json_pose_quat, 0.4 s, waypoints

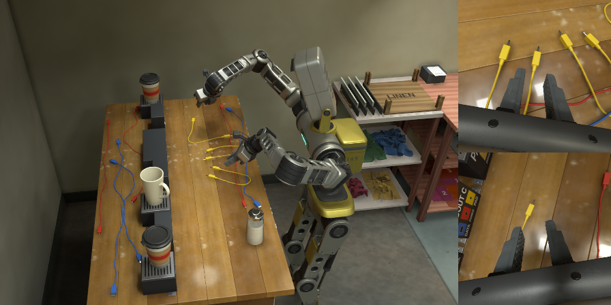R 491 -324 1230, 24 -52 -82, -91 -42 0, 29. L 420 13 1163, 63 -31 -71, -45 -90 0, 25. Base. Camera 643 1544 2411, -11 -78 -61, -99 14 0
{"right": {"position": [0.491, -0.324, 1.230], "rotation": [0.162, 0.805, -0.512, 0.252], "gripper": 0.029}, "left": {"position": [0.420, 0.013, 1.163], "rotation": [0.086, 0.900, -0.212, 0.370], "gripper": 0.025}, "base": [0.000, 0.000, 0.000]}

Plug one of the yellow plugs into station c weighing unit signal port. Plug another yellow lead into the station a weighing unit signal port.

{"right": {"position": [0.531, -0.336, 1.156], "rotation": [0.201, 0.705, -0.643, 0.221]}, "left": {"position": [0.426, 0.007, 1.157], "rotation": [0.090, 0.898, -0.215, 0.372]}}
